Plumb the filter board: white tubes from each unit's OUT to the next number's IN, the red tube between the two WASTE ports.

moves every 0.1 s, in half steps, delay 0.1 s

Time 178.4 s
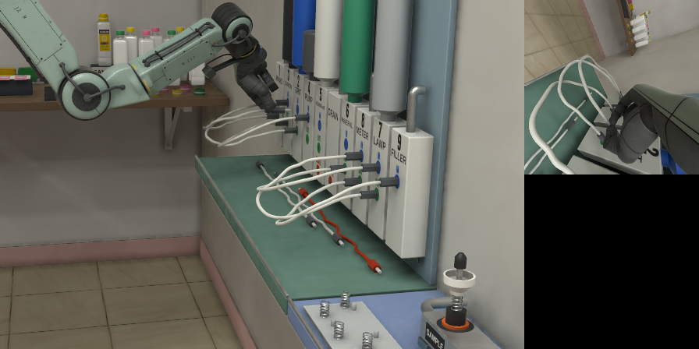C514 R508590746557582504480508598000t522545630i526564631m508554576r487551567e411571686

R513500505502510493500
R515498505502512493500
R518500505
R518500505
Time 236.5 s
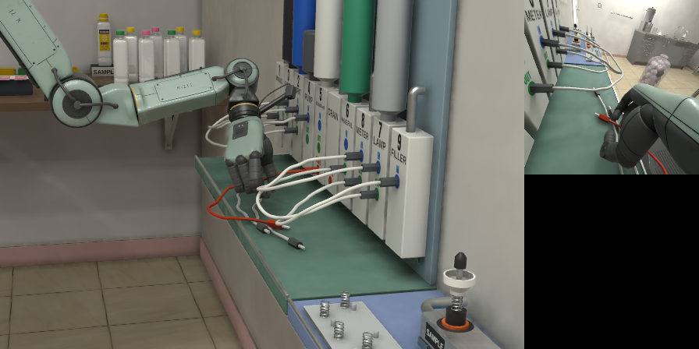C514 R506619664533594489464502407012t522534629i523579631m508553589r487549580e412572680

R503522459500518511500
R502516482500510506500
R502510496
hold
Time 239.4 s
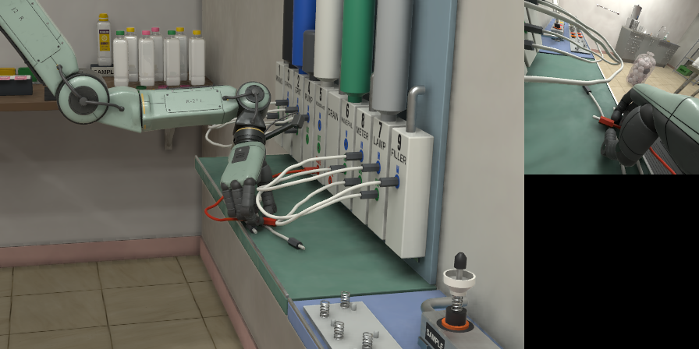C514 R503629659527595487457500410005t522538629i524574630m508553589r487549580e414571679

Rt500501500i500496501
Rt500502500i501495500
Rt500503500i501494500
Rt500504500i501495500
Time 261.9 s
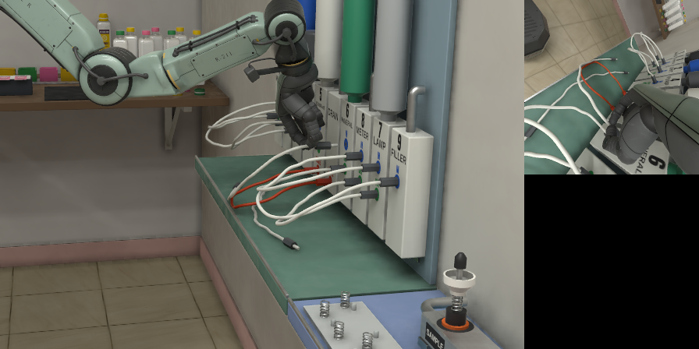C514 R527591660547586479478534592000t523544629i526563631m508554576r487552568e431557657

R503500500499502499500
R506498500500504497500
R511498503502508496500
R517498503502512496500
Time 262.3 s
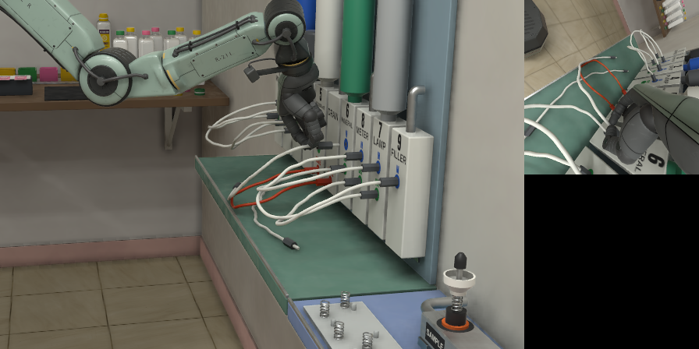C514 R529591660548585478482534592000t523544629i526563631m508554576r487552568e431558657

R517500503502508496500
R515500505500502497500
R515500505500494494500
R518498505500490492500
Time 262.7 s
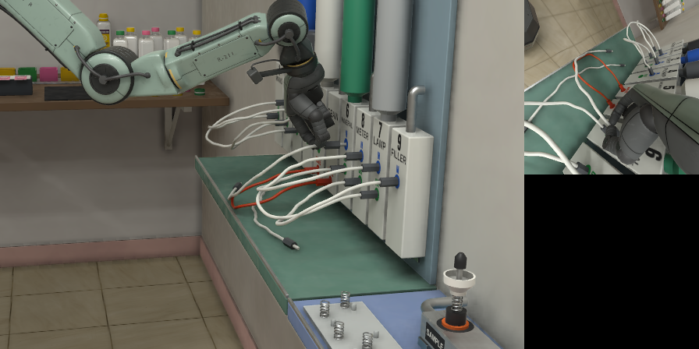C514 R532591661550584478485534593000t523544629i526563631m508554576r487552568e432557657

R524498505502492493500
R528498506
R528500506
R529500508
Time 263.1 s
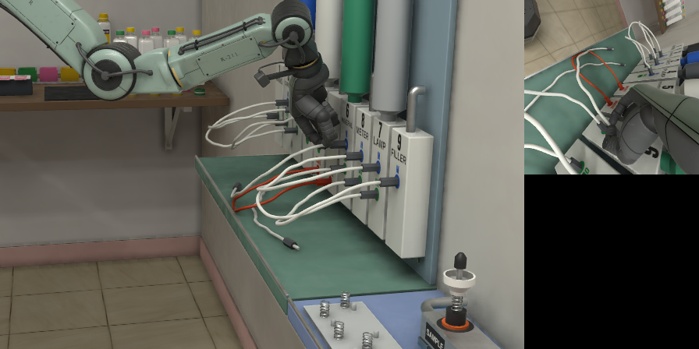C514 R536591661552583480483533593000t523544628i526563630m508554576r487552568e434554657

R528498506
R529498508
hold
R528500506
hold
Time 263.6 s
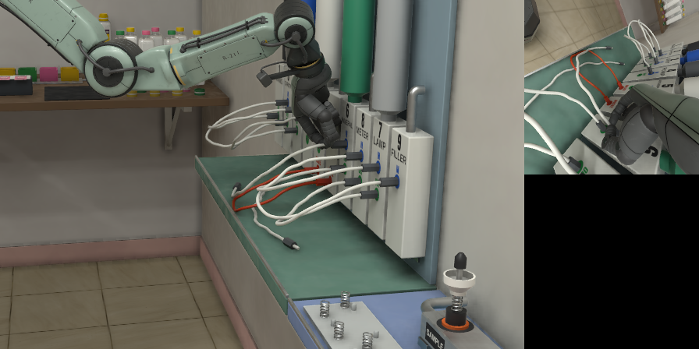C514 R536591661553583480483534593000t524544628i526563629m508554576r487552568e434554657

hold
R514500503t499508498i501495498m500500501
R500500500t498502499i499502500m500499506r500498505
R500500500t498496500i498509501m500499510r500497509
R501498501t498493501i497511501m500501509r500499508
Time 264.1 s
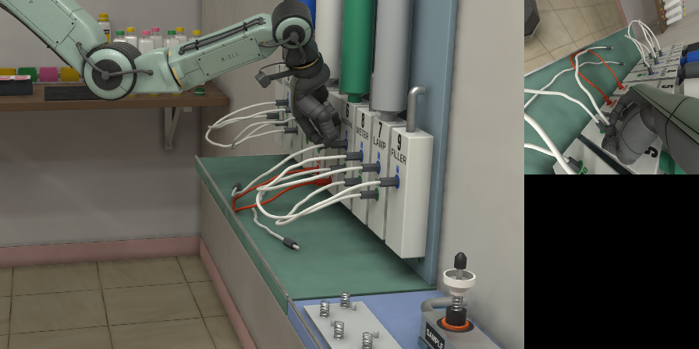C514 R536591662553582480483534593000t524543628i525566630m508553582r487550573e433556657

Rt498493501i498510501m500500507r500499506
Rt498494501i499505500m500499504r500499504
R501500499t498497501i500500499m500500502
R500498500t500497500i500502500m500500501
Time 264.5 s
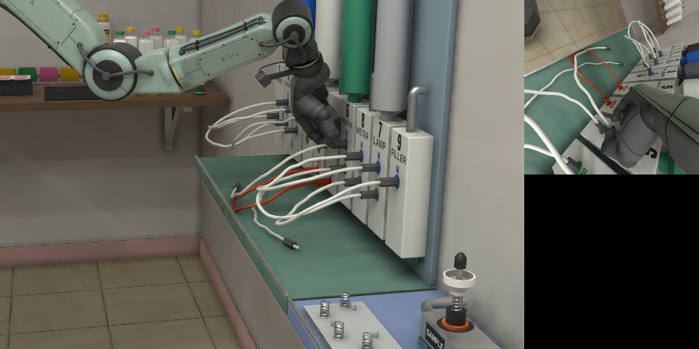C514 R536590662553582480483534593008t522537629i524576631m508552589r487548579e433555657

R497494503t500495500i499505500
R491482505501504501500t501492501i499509500
R487472510506510503500t500490502i499510500
R473474518513522507500t500493501
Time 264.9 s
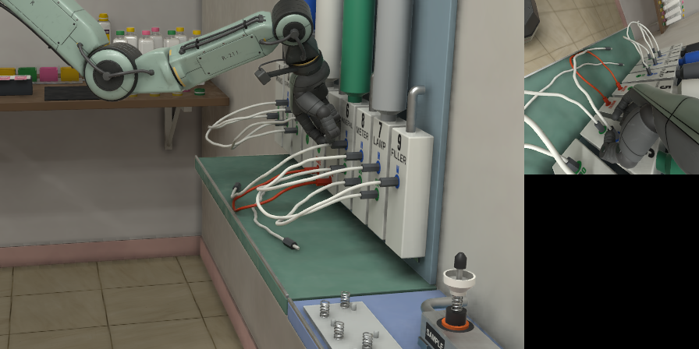C514 R535588662552583480484533593019t522530629i523583630m508553589r487548580e433555657

R454484524522534512500t500497499
R441498531527542513500
R437512535527544513500
R444526539527544513500
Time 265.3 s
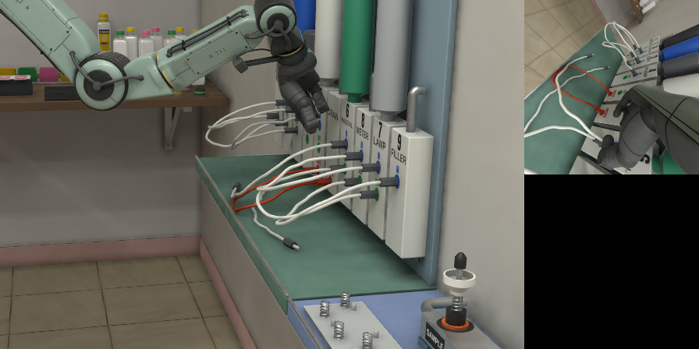C514 R524586668540590481508517598026t522525629i522588630m508553589r487548580e424564659

R455532540525544515500
R464536540526542516500
R468538542525542515500
R466540543525544515500
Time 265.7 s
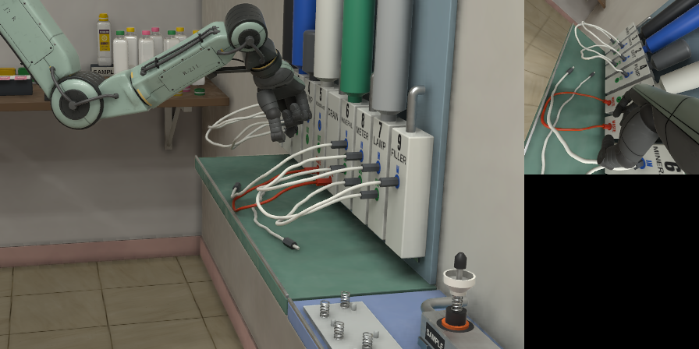C514 R513593677524596489540500592026t522525629i522588630m508553589r487548580e413572662

R465538544525544515500
R462538544525544515500
R461540543527544513500
R462540541527544513500
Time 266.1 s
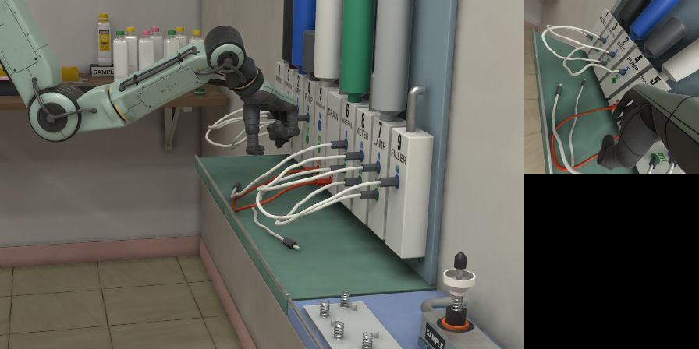C514 R505602688511599502568491572026t522525629i522588630m508553589r487548580e399579665

R464542540525542515500
R465542539525542515500
R466542540525544515500
R465540544524544513500
